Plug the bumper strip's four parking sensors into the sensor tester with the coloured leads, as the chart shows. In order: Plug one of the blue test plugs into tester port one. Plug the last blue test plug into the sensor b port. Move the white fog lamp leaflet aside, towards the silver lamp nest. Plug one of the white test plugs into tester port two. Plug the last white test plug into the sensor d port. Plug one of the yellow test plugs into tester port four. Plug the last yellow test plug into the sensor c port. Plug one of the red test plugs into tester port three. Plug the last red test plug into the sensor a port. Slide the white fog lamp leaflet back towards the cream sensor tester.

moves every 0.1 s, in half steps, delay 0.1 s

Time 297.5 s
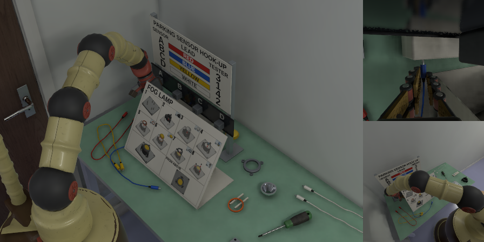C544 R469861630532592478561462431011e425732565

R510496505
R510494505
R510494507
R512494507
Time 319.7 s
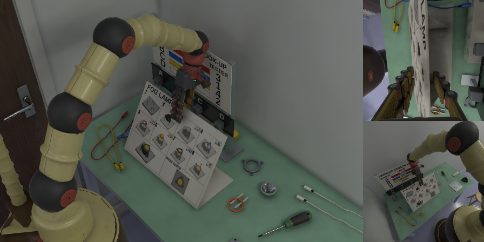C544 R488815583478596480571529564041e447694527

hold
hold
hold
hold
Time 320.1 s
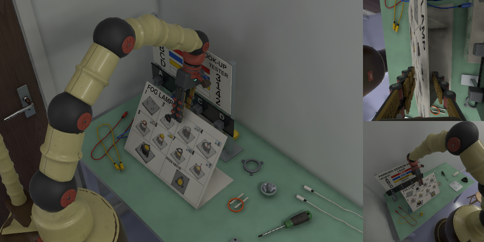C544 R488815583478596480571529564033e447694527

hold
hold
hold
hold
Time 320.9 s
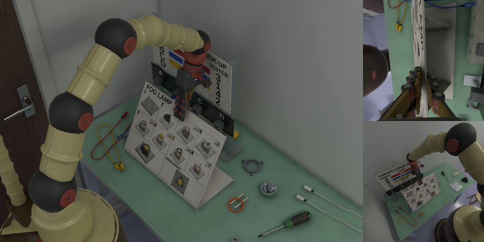C544 R488815583475594477570533563008e448696528

R491490489504500496500
R478480476504500498500
R470472470502500500500
R472464470502500500500
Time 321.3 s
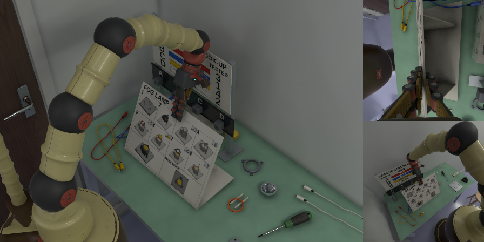C544 R485812580473593476569536562004e447694527

R480452470
R487440463502500498500
R493444439500502500500
R496460415
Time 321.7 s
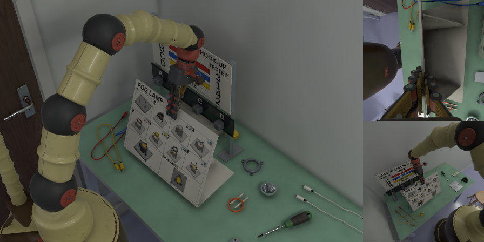C544 R481803573474594476570535563002e442687520

R499478402500502502500
R500490400500502502500
R497496402
R497498402498502500500
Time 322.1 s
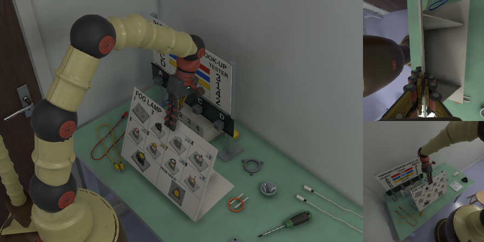C544 R480800553472594478570535562002e438679507

R497502402
R499506404498502502500
R508516420494502506500
R518524445491502509500
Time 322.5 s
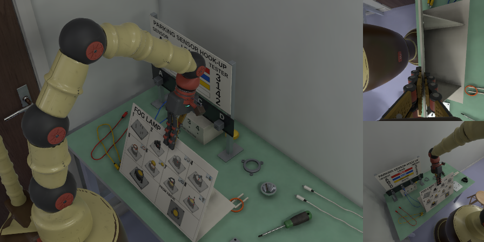C544 R480802533472593478571536561002e434675496

R523532482489500511500
R525534508489500509500
R515532511494498506500
R506524504498500502500
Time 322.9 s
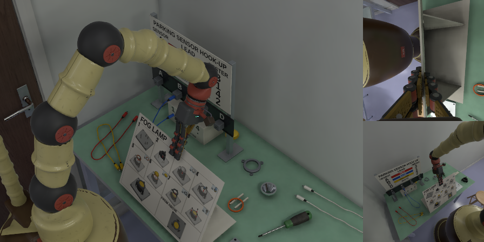C544 R485809531465589471568545557002e443680500

R496510498
R496500496500500500500
hold
R502498498500500502500
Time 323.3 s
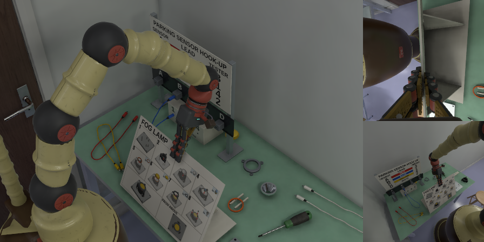C544 R485812531465589471568545557002e445682502

hold
hold
R498498498498500502500
R498502498
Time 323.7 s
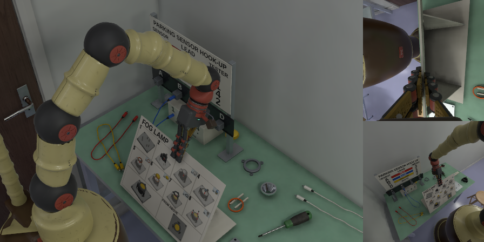C544 R485812531465589471568546557002e446682503

R498506498498500504500
R500506498498500504500
R500506496496500504500
R500506496
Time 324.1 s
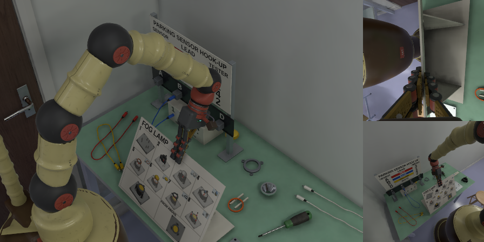C544 R485814531463587469567548556002e448684504

R498502498
R498496498
hold
hold
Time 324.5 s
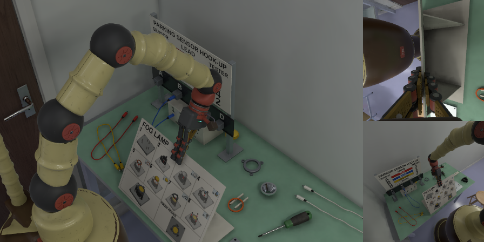C544 R485815531462587468567549556002e449685505

hold
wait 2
R498496496500500500520
hold
hold
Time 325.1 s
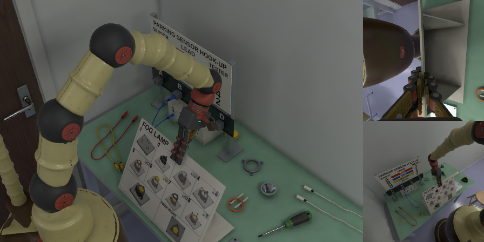C544 R485815531462587468567549556002e449685505

R498498498
hold
hold
R500496498
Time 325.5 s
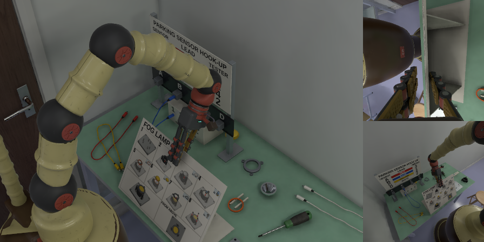C544 R485815531462587468567549556026e449685505

R508484505
R521468516502498500500
R534444523511498491500
R545420521520498477500
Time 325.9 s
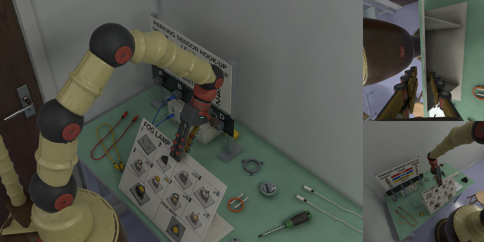C544 R489809534464589470567546558026e448683504

R568434509529498464500
R600474500533494456500
R627510494531492456500
R637526494529492458500
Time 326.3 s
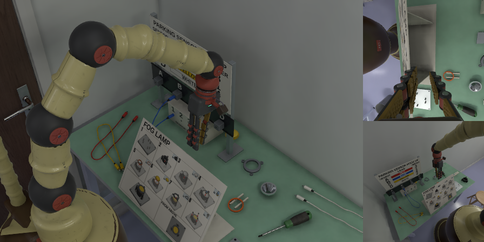C544 R504801535488599488573517566026e440677496

R635534494527492460500
R629536494525492462500
R623538491521492467500
R619544489516492475500
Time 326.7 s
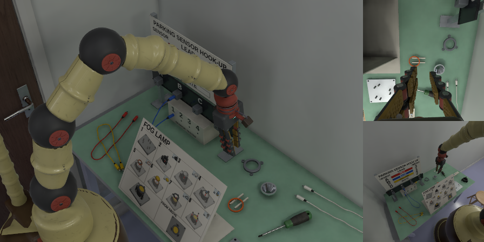C544 R533809535514599506570486570026e445679492

R619552491509494485500
R619558491504494494500
R617564493500494502500
R611566490497494508500
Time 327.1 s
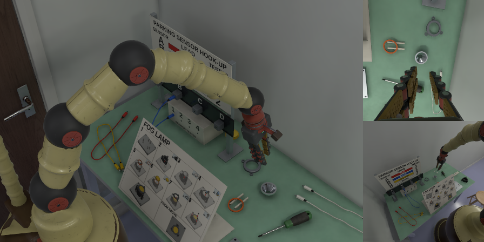C544 R561821533520597512565478573026e467693494

R605570492495492512500
R599572491495492514500
R587580493497494514500
R573588493497496514500
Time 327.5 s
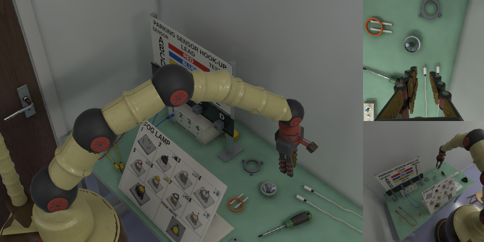C544 R581834531510599510563486577026e484710496

R557594494497496516500
R540602497497498518500
R524600498497498516500
R506580498499498512500
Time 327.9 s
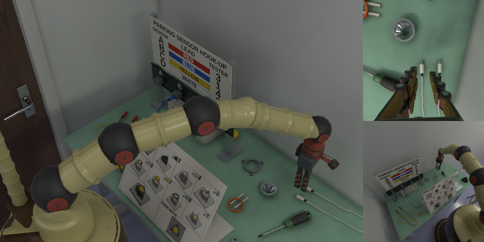C544 R593855530496600507562497578026e501739498

R496548500500500506500
R494518500
hold
hold
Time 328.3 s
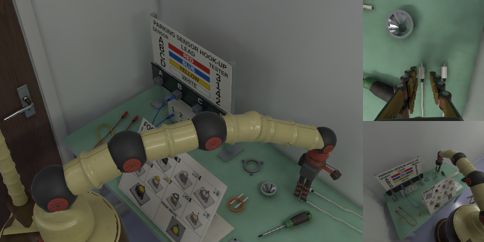C544 R593864530491599507562500579026e505754499

hold
hold
R496498502
R494498504
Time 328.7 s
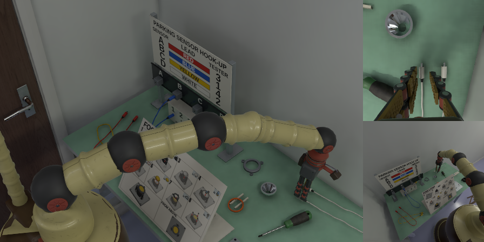C544 R593864530492599507562500579026e505754499

hold
hold
hold
R501502488500502500500
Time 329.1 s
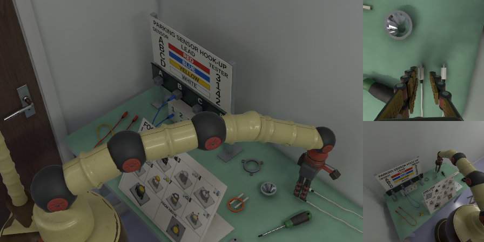C544 R593864531492599507562500579026e505754499

R504510478500504500500
R501520482
R498522494
R496520500
